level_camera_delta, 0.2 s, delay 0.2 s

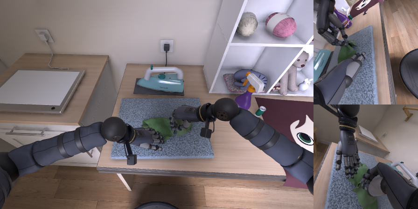R 83 539 324, -17 98 -2, -84 -14 53, 0, tips 16 44 122, 23 56 125, 5 55 125, -10 43 56, -22 41 51. L -60 600 250, -15 98 -8, -87 -17 -46, 29, tips 55 -104 74, 27 -143 97, 4 -153 102, -18 -145 97, -40 -123 85. Base. Head 0 50. Camera 1378, 0 77 64, 100 0 0

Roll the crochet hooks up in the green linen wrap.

R499505496t502518492i498489496m500490495r500500500l501499501 L489500495500500500501t500500500i500500500m500500500r500500500l501500500 B500500500 E500499
